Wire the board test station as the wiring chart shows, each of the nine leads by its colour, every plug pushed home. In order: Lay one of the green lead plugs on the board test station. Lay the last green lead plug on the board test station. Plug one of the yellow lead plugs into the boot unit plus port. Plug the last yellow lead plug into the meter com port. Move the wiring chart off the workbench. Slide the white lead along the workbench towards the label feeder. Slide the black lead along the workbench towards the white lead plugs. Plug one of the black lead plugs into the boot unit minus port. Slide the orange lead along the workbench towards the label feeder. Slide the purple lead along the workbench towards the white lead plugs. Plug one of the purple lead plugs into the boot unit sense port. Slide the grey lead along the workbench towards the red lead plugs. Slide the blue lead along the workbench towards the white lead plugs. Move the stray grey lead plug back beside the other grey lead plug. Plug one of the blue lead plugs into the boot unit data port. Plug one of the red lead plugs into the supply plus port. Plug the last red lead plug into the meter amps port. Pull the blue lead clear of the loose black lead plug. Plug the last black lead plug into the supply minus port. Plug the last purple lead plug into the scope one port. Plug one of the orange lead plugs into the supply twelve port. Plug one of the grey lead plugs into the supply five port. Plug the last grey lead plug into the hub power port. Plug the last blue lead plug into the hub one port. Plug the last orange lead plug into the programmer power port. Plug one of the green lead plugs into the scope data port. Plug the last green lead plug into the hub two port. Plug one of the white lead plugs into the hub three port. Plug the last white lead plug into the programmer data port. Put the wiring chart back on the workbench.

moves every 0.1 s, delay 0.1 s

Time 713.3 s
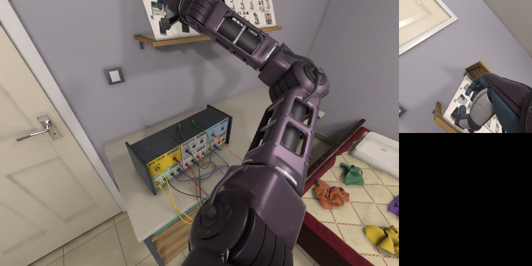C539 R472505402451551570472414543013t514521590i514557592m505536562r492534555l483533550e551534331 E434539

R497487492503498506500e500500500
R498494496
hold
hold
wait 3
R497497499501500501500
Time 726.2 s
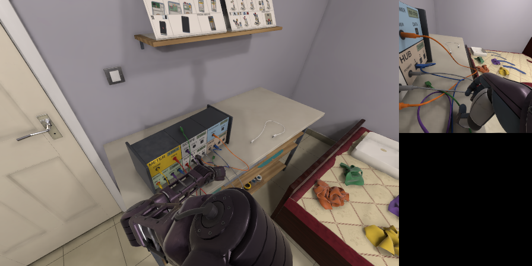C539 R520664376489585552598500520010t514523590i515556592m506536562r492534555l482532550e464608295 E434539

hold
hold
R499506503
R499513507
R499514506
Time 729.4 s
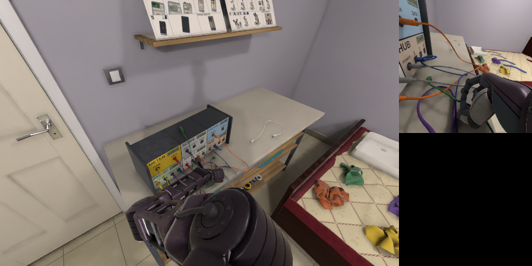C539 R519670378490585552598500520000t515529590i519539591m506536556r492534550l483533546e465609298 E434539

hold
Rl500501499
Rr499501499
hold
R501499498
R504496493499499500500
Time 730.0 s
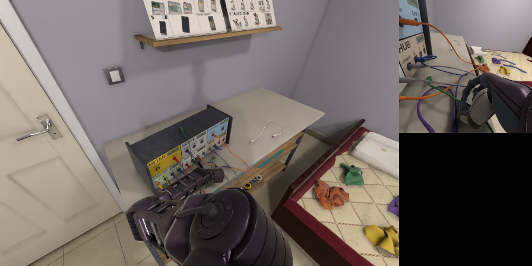C539 R519670378490585552598500520000t515529590i518539591m506537554r491535548l482535544e465609298 E434539

R507492487498498500500
R508490483497498499500
R509489483497498499500e498502491
R509489483496498499500e496498496
R509489483496498499500e495496498
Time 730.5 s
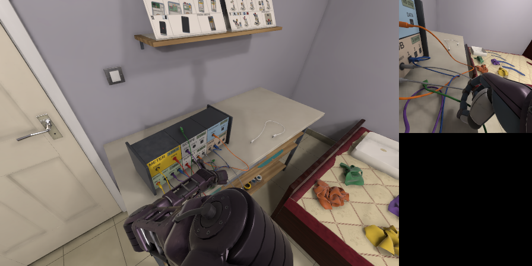C539 R523666371489587547597500524000t515529590i518539591m506537554r491535548l482535544e465611293 E434539

R509490483496498499500e494496499
R509490483497498499500e495496500
R509489483497498499500e495495501
R509489483497498499500e495495502
R510490483496498499500e496495504
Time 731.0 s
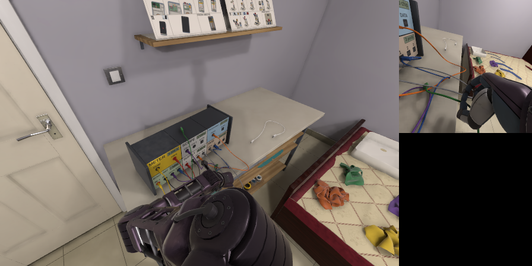C539 R527661364489590542596500527000t515529590i518539591m506537554r491535548l482535544e463609292 E434539

R509490483496498499500e496494505
R509489484496498499500e496493505
R509490484497498499500e497494505
R506493489e498496504
hold
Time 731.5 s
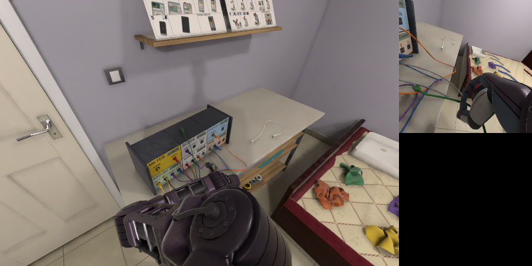C539 R532657356489592536595500530000t515529590i518539591m506537554r491535548l482535544e460606294 E434539

hold
hold
hold
hold
R500500499
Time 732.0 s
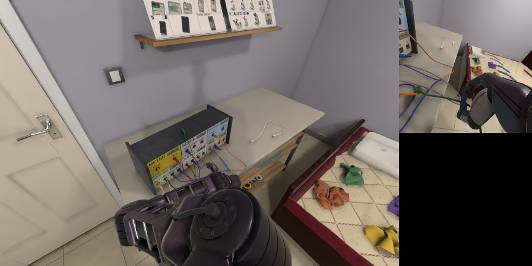C539 R532656356489593536595500530000t515529590i518539591m506537554r491535548l482535544e460606294 E434539

hold
hold
hold
hold
hold
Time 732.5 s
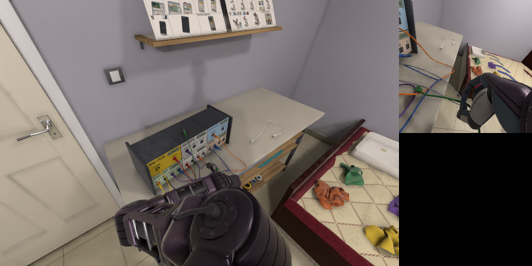C539 R532656356489593536595500530000t515529590i518539591m506537554r491535548l482535544e460606294 E434539

hold
hold
hold
hold
hold
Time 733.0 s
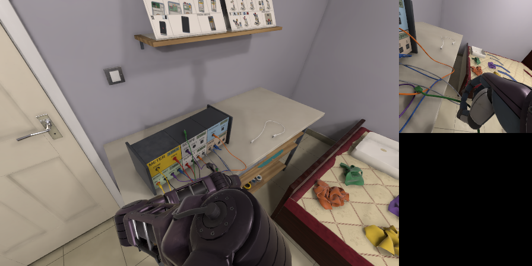C539 R532656356489593536595500530000t515529590i518539591m506537554r491535548l482535544e460606294 E434539

hold
R500488501
R501474504
R501458508502498500500
R502448511503496501500
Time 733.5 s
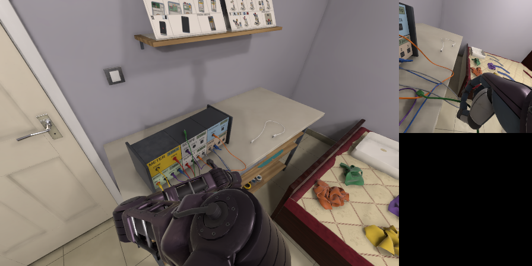C539 R532650357489593536595500530000t515529590i518539591m506537554r491535548l482535544e459604296 E434539

R502443514504495502500
R502442516505494502500
R500442518505494502500e503477530
R499442520505493502500e500461537
R497442520505492502500e498445540
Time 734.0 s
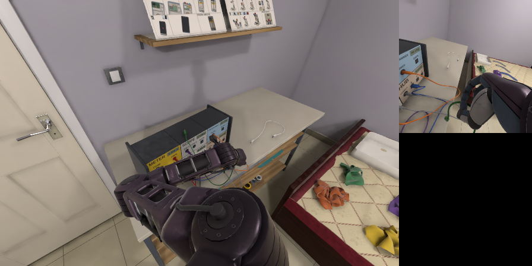C539 R532620366482589542592500540000t515529590i518539591m506537555r491535548l482535544e459591311 E434539

R496444520505492502500e498438536
R493446522505492503500e500432530
R490449525505492503500e500436521
R484455530503493502500
R479464536501493500500
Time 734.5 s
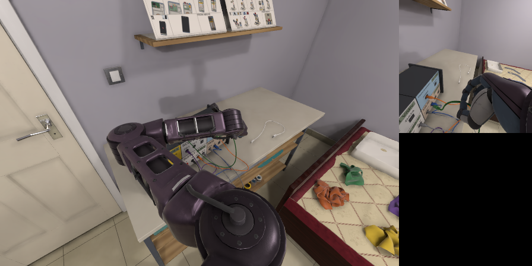C539 R528594378472585545585500552000t515529590i518539591m506537555r491535548l482535544e458561323 E434539

R474477540501493500500
R472487542501494500500
R472497540501496500500
R474502536501497500500
R483503521
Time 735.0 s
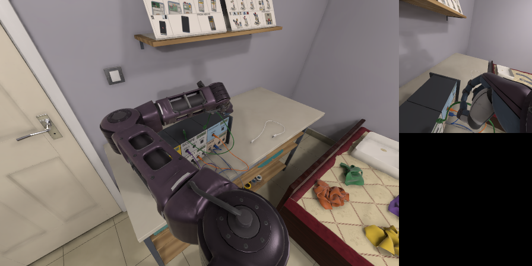C539 R515588398469585542580500559000t515529590i518539591m506537555r491535548l482535544e458557324 E434539

R493501508
R499500499
hold
hold
hold
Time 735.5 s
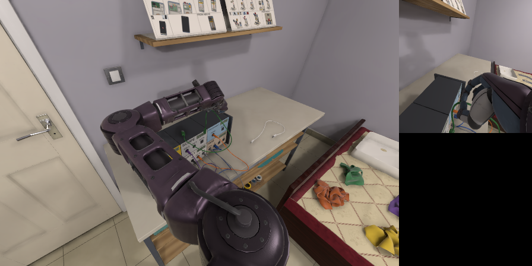C539 R513589401468585543580500560000t515529590i518539591m506537555r491535548l482535544e458557324 E434539

hold
hold
hold
hold
hold
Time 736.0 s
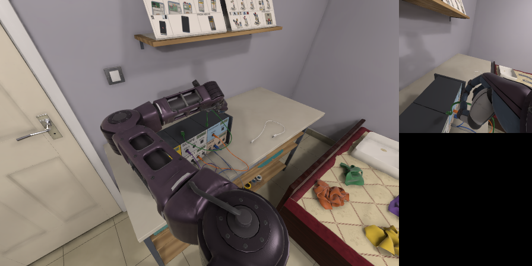C539 R513589401468585543580500560000t515529590i518539591m506537555r491535548l482535544e458557324 E434539

hold
hold
hold
hold
hold
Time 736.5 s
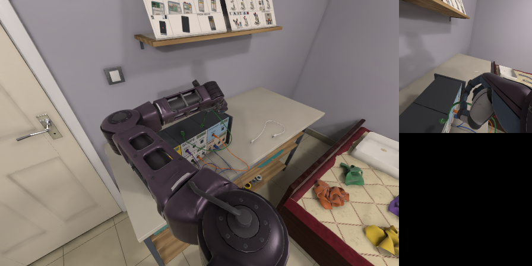C539 R513589401468585543580500560000t515529590i518539591m506537555r491535548l482535544e458557324 E434539

hold
hold
hold
hold
hold
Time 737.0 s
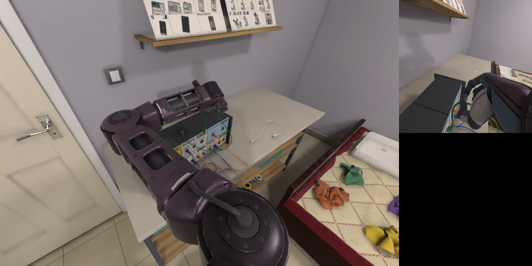C539 R513589401468585543580500560000t515529590i518539591m506537555r491535548l482535544e458557324 E434539

hold
hold
hold
hold
hold
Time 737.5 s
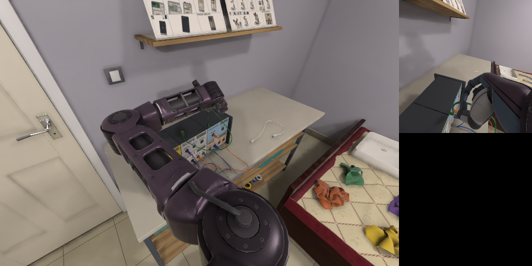C539 R513589401468585543580500560000t515529590i518539591m506537555r491535548l482535544e458557324 E434539

hold
hold
hold
hold
hold
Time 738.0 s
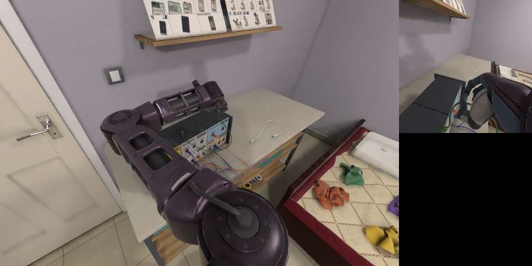C539 R513589401468585543580500560000t515529590i518539591m506537555r491535548l482535544e458557324 E434539

hold
hold
hold
hold
hold
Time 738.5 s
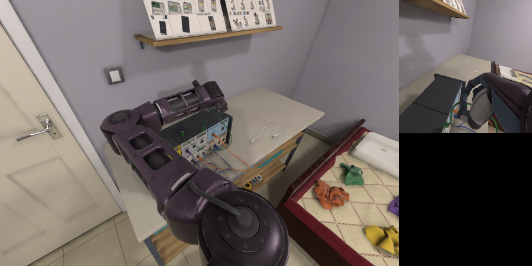C539 R513589401468585543580500560000t515529590i518539591m506537555r491535548l482535544e458557324 E434539

hold
hold
hold
hold
hold
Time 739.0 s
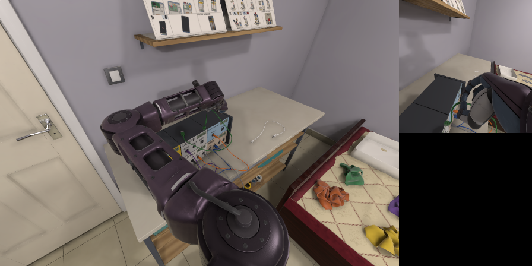C539 R513589401468585543580500560000t515529590i518539591m506537555r491535548l482535544e458557324 E434539

hold
hold
R499493501500498500500
R496488505500496500500
R488488516
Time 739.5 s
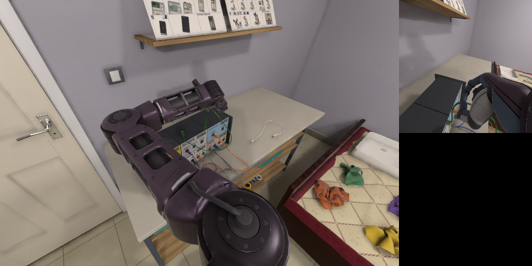C539 R513587401468585542579500561000t515529590i518539591m506537555r491535548l482535544e458557324 E434539

R480493527
R472497535
R470499538
R471500536
R474502532
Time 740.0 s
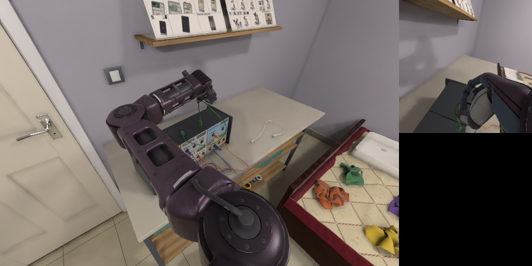C539 R502585416467585541578500563000t515529590i518539591m506537555r491535548l482535544e461555326 E434539

R482506522
R489509513
R498510502
R505510493
R513512484
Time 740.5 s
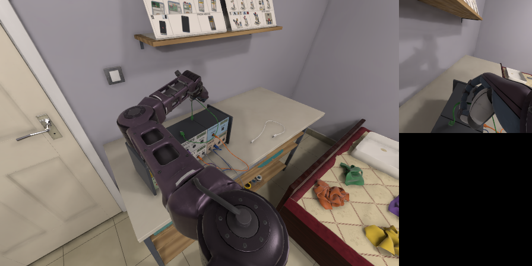C539 R495589424467585541578500562000t515529590i518539591m506537555r491535548l482535544e464557329 E434539

R519515477
R523522473
R524528473
R522534475e499519496
R520537477e501523496
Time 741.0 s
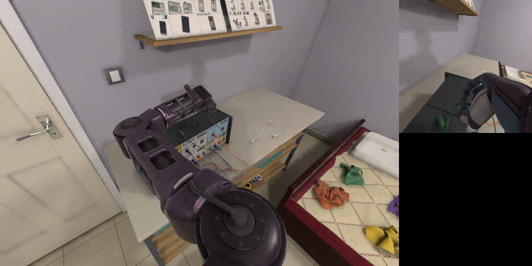C539 R506602413467585542578500563000t515529590i518539591m506537555r491535548l482535544e461565326 E434539

R516538480
R512536485
R508531489
R505525493
R503518496
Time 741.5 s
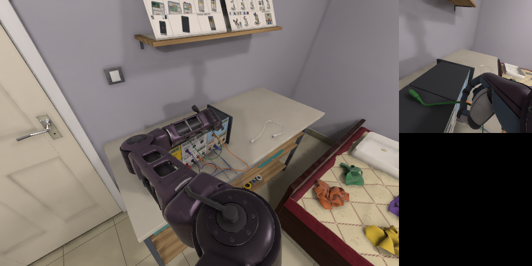C539 R511617406467585542578500563000t515529590i518539591m506537555r491535548l482535544e462575324 E434539

R501512498
hold
R500501499
hold
hold
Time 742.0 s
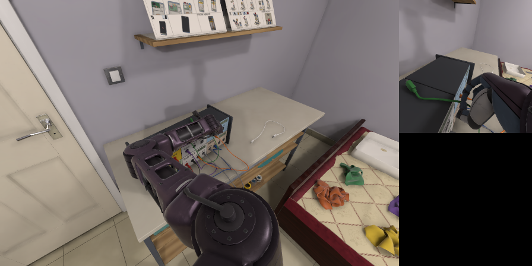C539 R512622406467585542578500563000t515529590i518539591m506537555r491535548l482535544e463579323 E434539

hold
hold
R500500499
R500501499t500503499i499499498m500500501r500500501l500500501
Rt499497500i498507500m500499504
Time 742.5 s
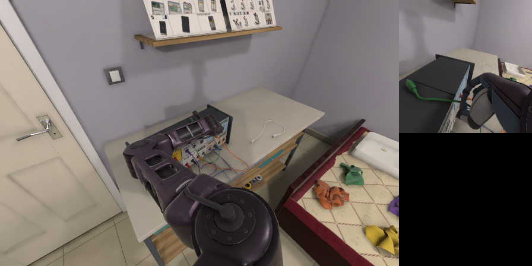C539 R512622406467585542578500563000t515529590i518540591m506537555r491535548l482535544e463579323 E434539

Rt500493501i498515501m500500505r500499505l500499503
R500497498t500492502i498517501m499500505r500499504
R500492499t500494500i498512500m499500505l500499502
R497484501500502500500t500498499r500500502l500500501
R493477506500504500500i499501500l500500501
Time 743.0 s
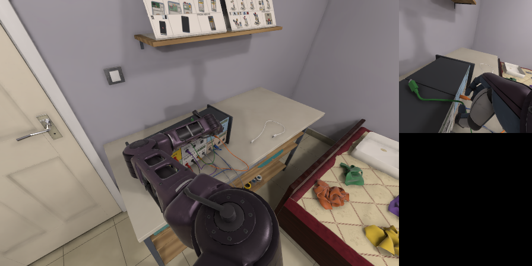C539 R512620406467585542578500562013t515522591i515557591m505537562r491534552l482533547e463579323 E434539

R483475515500506501500r500500502l500500501
R473477524501508501500r500500502l500500501
R465485531501509501500l501500501
R464492533501508500500l501500501
R476496523501505500500
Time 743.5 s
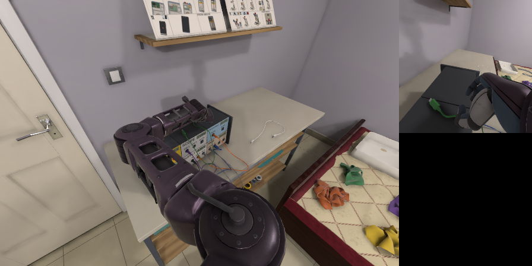C539 R500611417471584546585501553013t515522590i514557592m505537563r491534555l482534548e461567325 E434539

R490498509l500500501
R499499500501501500500
hold
hold
hold
